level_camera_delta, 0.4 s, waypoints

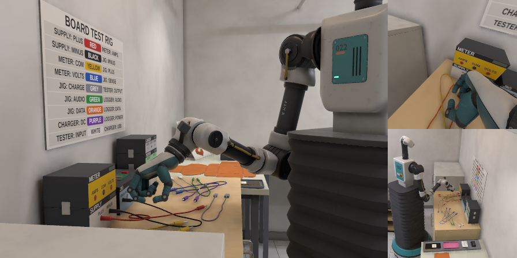R -110 246 770, -1 90 -44, -100 -1 1, 7, tips 17 31 106, 18 63 108, 6 43 74, -10 40 66, -21 39 59. Base. Camera 1198, 0 8 100, 100 1 0

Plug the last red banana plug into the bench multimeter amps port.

R535492496500446499501t500500500i500500500m500500500r500500500l501500500 B500500500
